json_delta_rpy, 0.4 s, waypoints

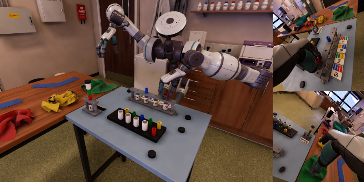R 658 -218 1151, 0 0 -100, 100 0 0, 119, tips 21 -14 152, 30 130 154, 6 130 155. L 649 238 965, -1 0 -100, -71 70 1, 13, tips 21 -39 153, 34 -75 155, 9 -70 154. Camera 1387 544 1374, -73 -52 -45, -59 81 1

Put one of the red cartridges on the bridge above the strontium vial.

{"right": {"position": {"x": 0.0, "y": -0.1, "z": 0.0}}, "left": {"position": {"x": -0.4, "y": 0.0, "z": 13.2}, "rotation": {"roll": -0.2, "pitch": 0.0, "yaw": 0.0}, "grip": 0.28, "thumb": {"thumb_x": -0.1, "thumb_y": 7.8, "thumb_z": 0.0}, "index": {"index_x": 0.1, "index_y": -9.5, "index_z": 0.0}, "middle": {"middle_x": 0.0, "middle_y": -13.8, "middle_z": 0.4}}}
